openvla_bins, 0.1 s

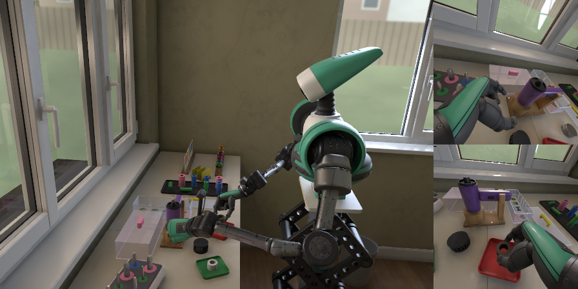R 17 306 1424, -31 94 -13, -85 -21 48, 16, tips 15 25 124, 15 68 125, 7 45 63, -10 43 56, -22 42 51. L -131 300 1220, 0 33 95, 100 -5 2, 37, tips 15 -11 124, 15 -83 126, 6 -43 75, -10 -40 66, -21 -39 60. Base. Camera 1563, 4 -95 -32

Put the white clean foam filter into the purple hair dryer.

128 128 128 128 128 128 2 128 128 128 128 128 128 128 128 128 128 128 128 128 128 128 137 130 124 122 116 122 96 128 128 128 128 128 128 128 128 128 128 128 128 128 128 128 128 128 128
